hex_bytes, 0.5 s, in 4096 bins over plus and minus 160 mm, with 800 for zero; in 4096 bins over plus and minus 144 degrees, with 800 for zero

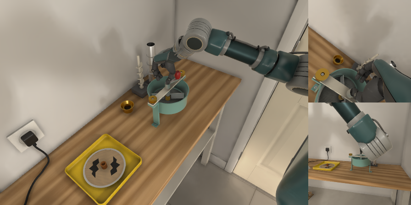R 15 468 586, -1 100 1, -80 -2 61, 22, tips 15 30 123, 23 66 125, 6 67 125, -10 40 65, -21 39 59. Base. Camera 640, -3 71 70, 100 4 0

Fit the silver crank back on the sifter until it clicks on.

7FE735747802801800BA48027F98008008008008008008008017FF80C800800800800800800
